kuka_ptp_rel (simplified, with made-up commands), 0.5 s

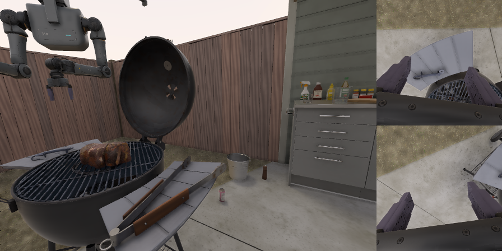R joints 4 1 17 97 0 -101 -17, 438 -367 1122, 0 0 -100, 0 100 0, 94. L joints -4 4 -39 103 2 -97 37, 320 23 1093, 0 0 -100, 0 100 0, 94. Torso joints 786. Base. Camera 1559 442 1085, -92 32 -21, 34 94 -6

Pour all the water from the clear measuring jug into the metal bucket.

R: PTP_REL {A1 0.06, A2 0.03, A3 0.02, A4 -0.03, A5 -0.01, A6 -0.01, A7 -0.01}
L: PTP_REL {A1 0.05, A2 -0.05, A3 -0.01, A4 -0.05, A5 0.00, A6 0.01, A7 0.00}
SET_base({forward -29.7, left 83.3, turn_left -0.93})
